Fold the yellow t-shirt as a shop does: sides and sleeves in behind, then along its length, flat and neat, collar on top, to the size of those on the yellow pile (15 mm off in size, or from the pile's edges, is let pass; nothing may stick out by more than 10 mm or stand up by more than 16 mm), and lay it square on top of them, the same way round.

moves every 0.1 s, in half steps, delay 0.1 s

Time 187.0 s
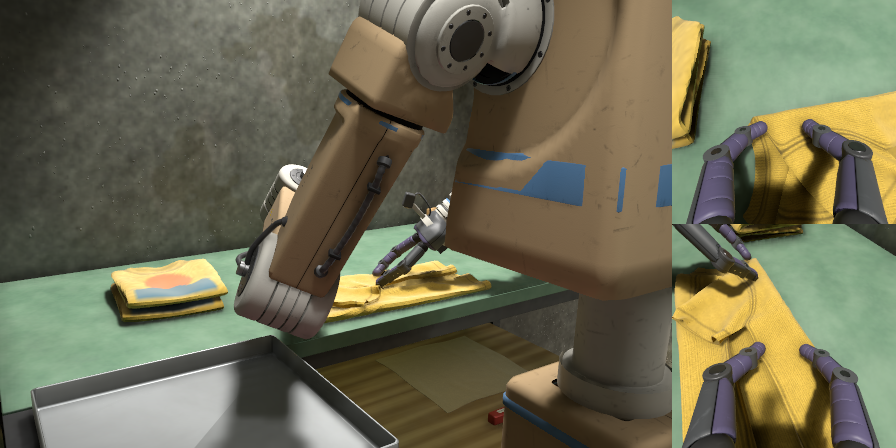C515 R522593511426567499498500600060t500460651i500536651e627548496 L482591493478579557593501536044t500532646i500470647e487558395

R504484499500502500500t500479496 L503482498497520510500
R506486501 L505482496495528514500
R506488501502504499500 L505484496493532515500
R508488501502504499500i500501500 L505486496495534516500
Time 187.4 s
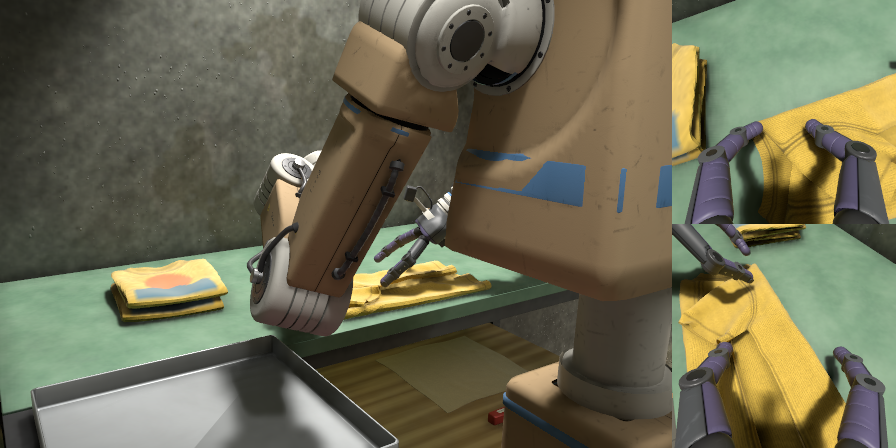C515 R522590511426567500499500600120t500431646i500567647e627548497 L483588492481579559598509520050t500533646i500467646e490559398

R510490500502504499500t500501500 L508486497495534516500
R511490502502506499500 L508486497495534516500e494490522
R512492503502508499500 L508488497495534516500
R512492503500508497500 L506490495495534516500
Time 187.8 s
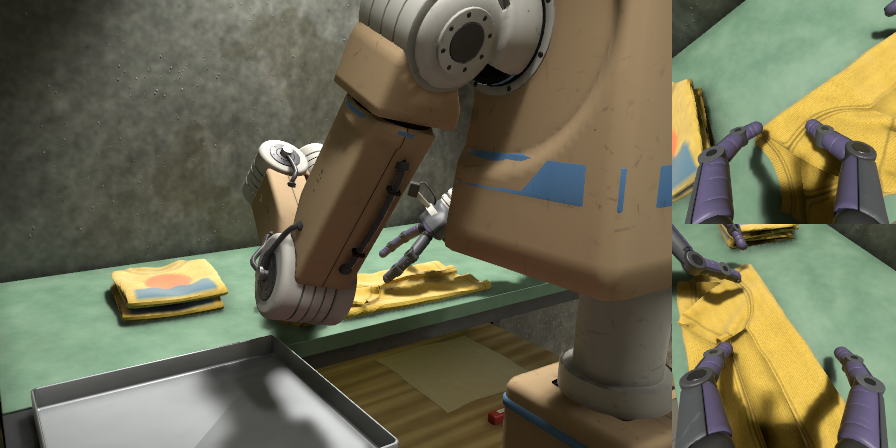C515 R524588512427568504504498600121t500431646i500568647e629548497 L485585492486579560597522494050t500533646i500467646e491558401

R514492502500506497500 L509490496495534516500
R514492502503508498500e509496506 L509490496497534517500e464480509
R515494504503510498500e508498504 L509490496497534517500e446472500
R515494504502510496500 L509492496497536517500e442466498
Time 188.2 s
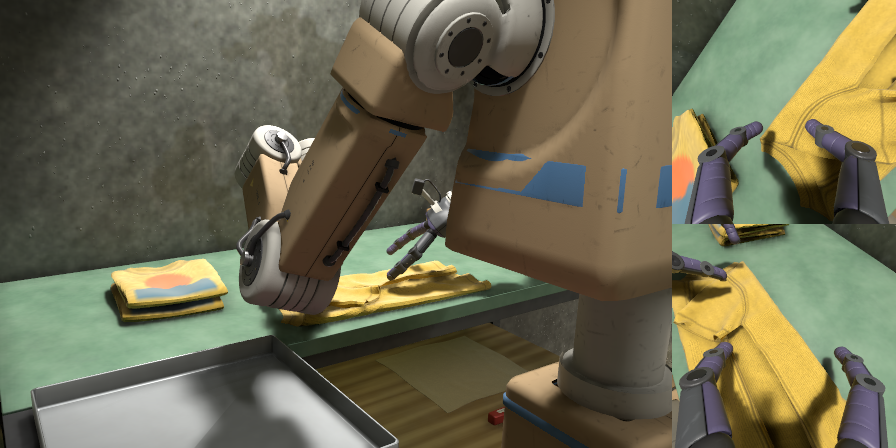C515 R527587513428569509510497599120t500431646i500568647e631548497 L486584491492579561589534469050t500533646i500467646e487556403

R515494504500508497500 L509494496496536515500e446464497
R516494505503508498500 L509494496498534514500e449464498
R519496506502510496500 L511492495499536516500e450462497
R518498504502510496500 L512494493499536516500e456464497
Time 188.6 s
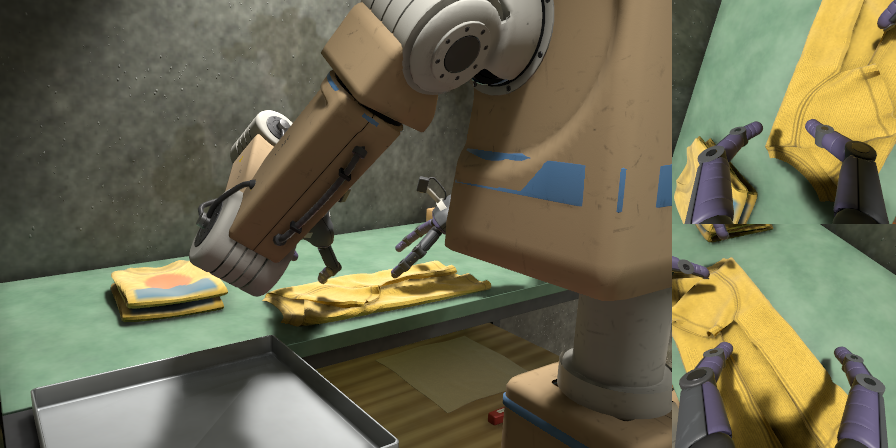C515 R530587515431571515516495599120t500431646i500568647e633549497 L488583491498580560573543447050t500533646i500467646e475548402

R518496504502512496500 L511494495499536516500e462462498
R519496506502512496500 L511496495500536517500e473472500
R519496506502510496500 L511496495500536517500
R519498506502510496500 L512498493500534517500
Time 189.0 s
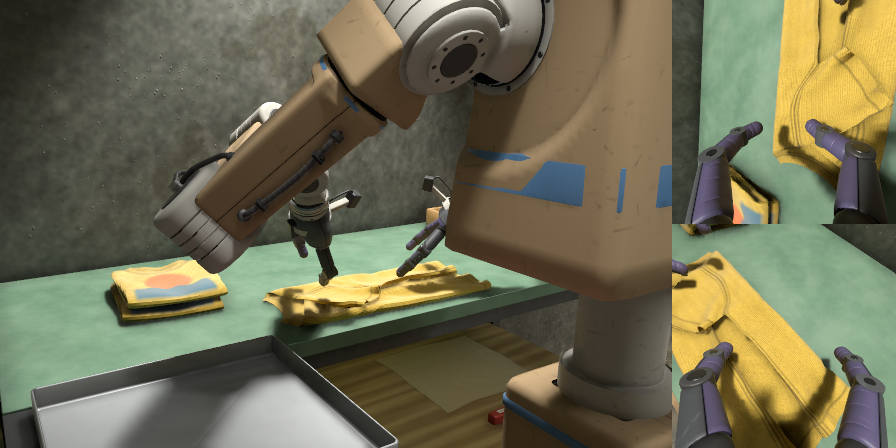C515 R534587516435572521524493597120t500431646i500568647e635549496 L491583490503580560549551429050t500533646i500467646e467541401

R518498507500512497500 L512496496502534516500
R519498506500512497500 L512498496502536516500
R519498506502510496500 L511498495502536516500
R518498504502510496500 L511498495502536516500
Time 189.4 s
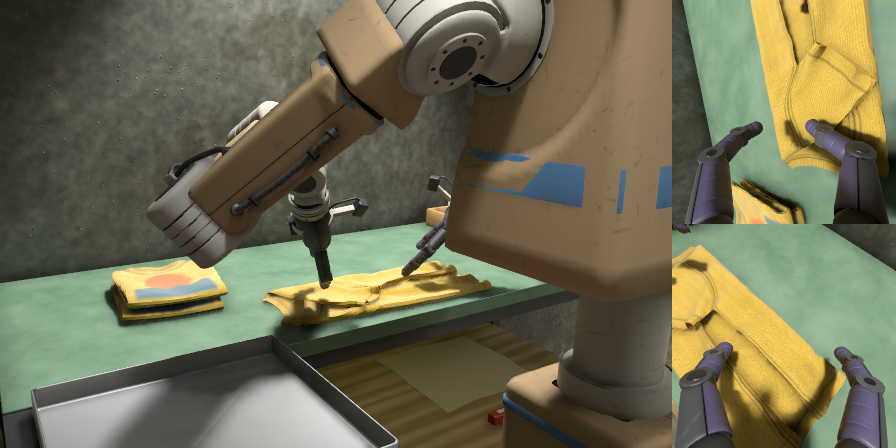C515 R538587518438574527532492594120t500431646i500568647e636550495 L493583489509580559523556420050t500533646i500467646e465540401

R518500504501510494500 L512500496502534516500
R519500506501512494500e497508490 L512500496502536516500
R516500505500510497500e497512485 L512500496503536515500
R516500505500510497500e497512485 L511500495505536516500
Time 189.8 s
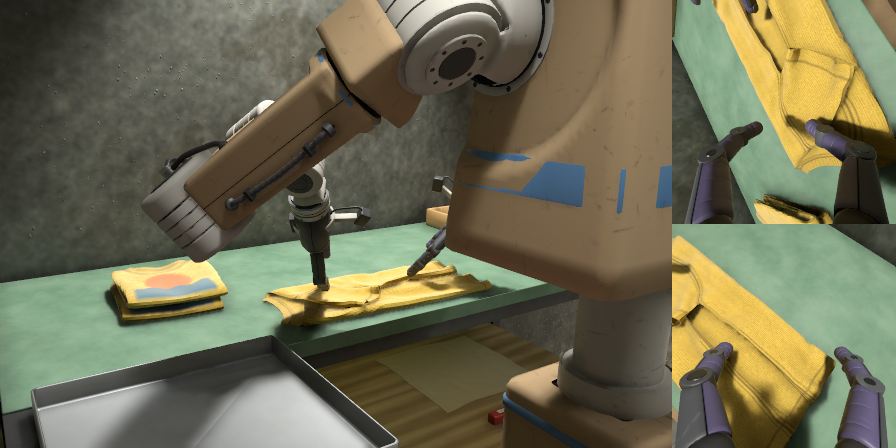C515 R542587520443576532539490592120t500431646i500568647e637551494 L495583489515581557494558419050t500533646i500467646e464538401

R516500505500510497500e495510486 L511502495505534516500
R515500504500510497500e494508485 L509500496505534516500
R515500504502508496500e494510485 L509502496505536516500
R515500504502508496500e495508486 L509502496505534514500
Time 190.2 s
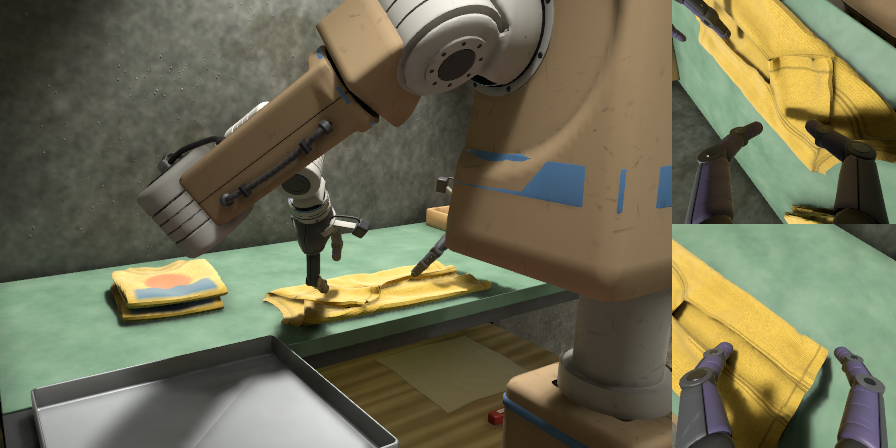C515 R545588521447577536545489589120t500431646i500568647e637554491 L498584488519581555466558426050t500533646i500467646e463537401

R514500502500508497500e495508486 L509502496506536515500
R512500503500508497500e496506488 L509500496506536515500
R512500503500506497500e496508488 L509502496506536515500
R510500503499506498500e496506488 L508504497506534515500
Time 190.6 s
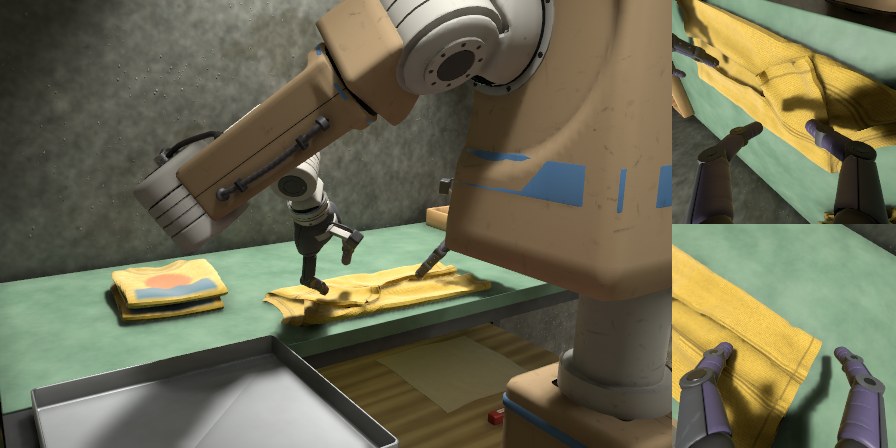C515 R548589522451578539549488586120t500431646i500568647e636556487 L499585487525581553442556441050t500533646i500467646e462536401

R508500501499506498500e497506490 L506502498508534514500
R508500501e500506493 L506502498508536514500
R507500502502502499500e500506493 L506502498508536514500
R506502501502504499500e501504494 L506502498508534514500
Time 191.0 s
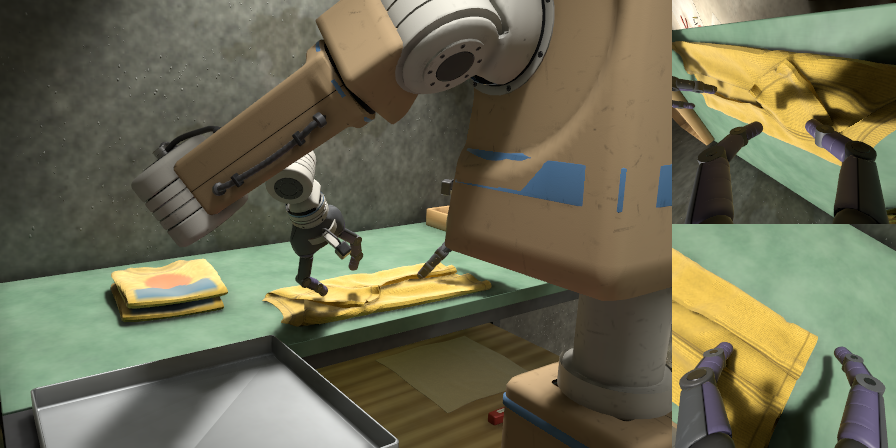C515 R549589523453579540552488585120t500431646i500568647e636557485 L501586487529581550423551462050t500533646i500467646e462534402

R504502499 L503502498508532514500
L503502498507528512500
R502500499 L503504498505518506500
L503504498502510503500
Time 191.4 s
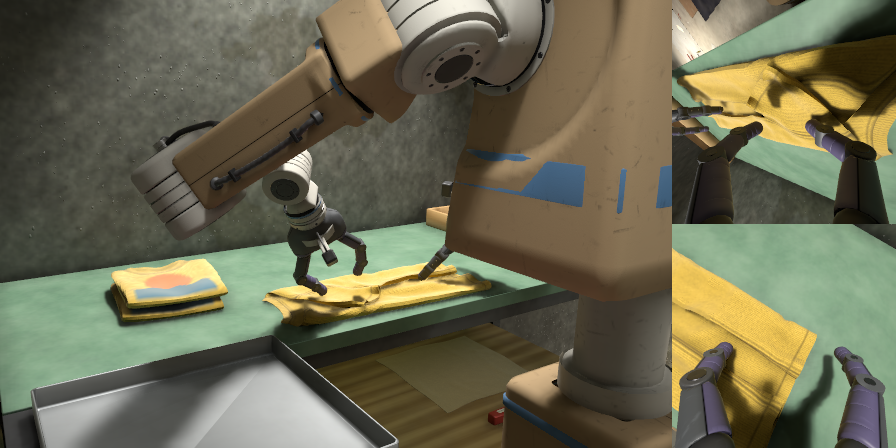C515 R550590523454579541553487584120t500431646i500568647e636558484 L501587487533582547412545483050t500533646i500467646e461533403

hold
hold
R504504499 L502502499500502500500
R506510501 L503506498
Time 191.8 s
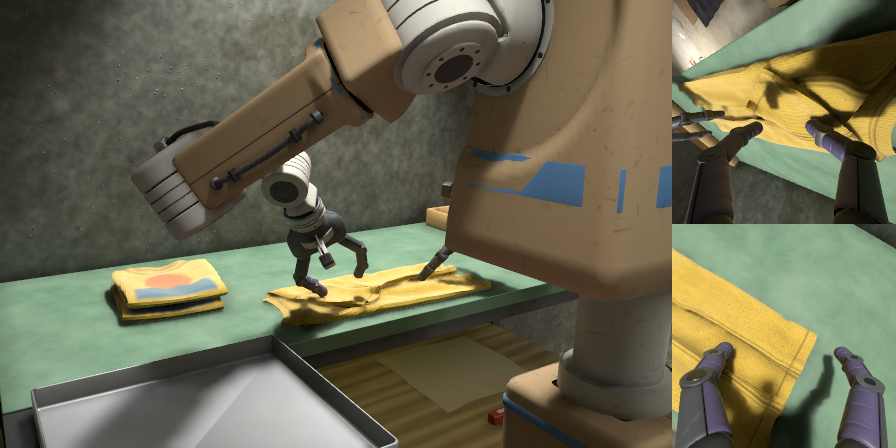C515 R550590523454579541553487584120t500431646i500568647e637558484 L501588487533582547411544486050t500533646i500467646e461533403

R504508499 L503506498498502501500
R502504499 L502502499
R502502499 L502500499500500500500
R502502499 L502500499
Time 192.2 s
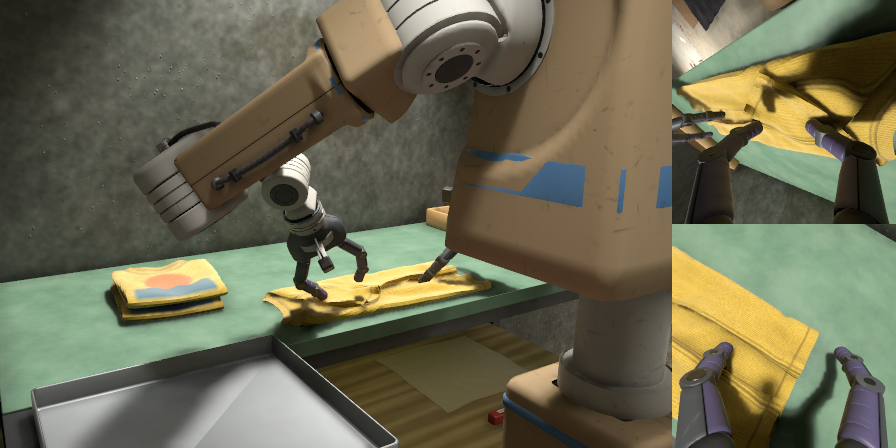C515 R550593524454579541553487584120t500431646i500568647e639557485 L501590487534582546411544487050t500533646i500467646e462533403

hold
hold
R500498497499500498500 L503500498
L503502498502498499500
